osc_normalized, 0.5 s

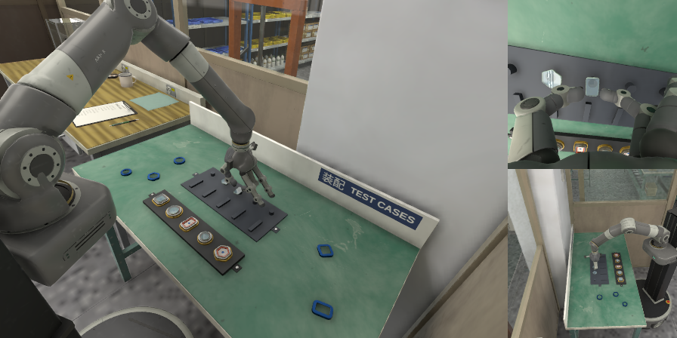R 561 -235 33, 0 0 -100, -30 -96 0, 24, tips 0 -25 158, 30 125 157, 0 23 160, -30 123 159. Base. Camera -180 -493 685, 78 22 -58, 31 -95 6

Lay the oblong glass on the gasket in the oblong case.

[0.013, -0.007, -0.098, -0.008, -0.035, -0.014, 0.68, 0.000, 0.000, 0.000, 0.000, 0.000, 0.000, 0.000, 0.000, 0.000, 0.000, 0.000, 0.000, 0.000, 0.000, 0.000]
